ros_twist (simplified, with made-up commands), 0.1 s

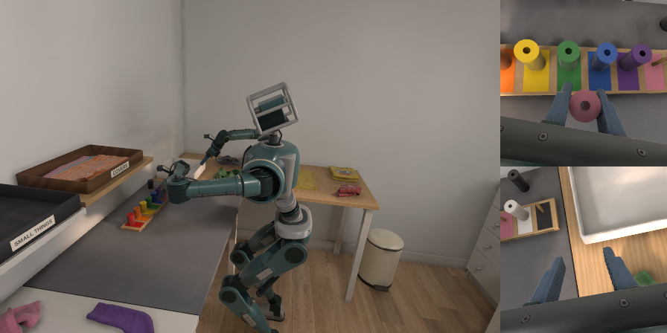R 449 -330 144, 58 1 -81, 1 -100 0, 52. L 552 33 76, 56 -12 -82, -21 -98 0, 32. Base. Camera -22 1230 732, 11 -93 -35, -99 -14 6

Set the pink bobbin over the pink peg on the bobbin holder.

right_twist: {linear: {x: 0.000, y: 0.000, z: 0.000}, angular: {x: 0.00, y: 0.00, z: 0.00}}
right_gripper: {position: 0.052}
left_twist: {linear: {x: 0.031, y: -0.176, z: 0.000}, angular: {x: 0.00, y: 0.00, z: -0.14}}
left_gripper: {position: 0.029}
cmd_vel: {linear: {x: 0.000, y: 0.000}, angular: {z: 0.00}}
